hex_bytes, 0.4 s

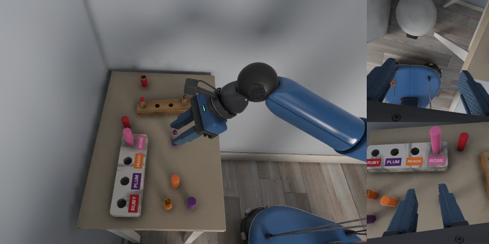R 12 504 270, -65 75 -10, -16 0 99, 34. L 88 482 -69, -8 99 7, -8 -7 99, 94. Camera 612, 4 86 51, 100 -5 0

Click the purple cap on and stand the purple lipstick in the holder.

7CF3D67AD9407F36A3A45800800800800800800000
